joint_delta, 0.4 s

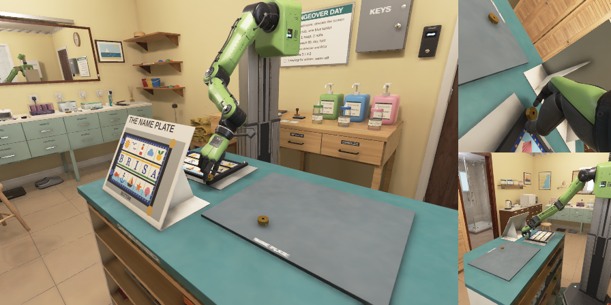R joints -5 41 70 -62 58, 336 -588 38, -28 -16 -95, 50 -86 0, 22, tips 15 21 124, 15 73 125, 6 44 74, -10 40 66. Torso joints 933. Base. Camera 1005 -930 367, -80 51 -32, 54 84 -3

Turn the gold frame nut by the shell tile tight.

R500500498504499496t500505500i500495500m500500501r500500500 B500500500
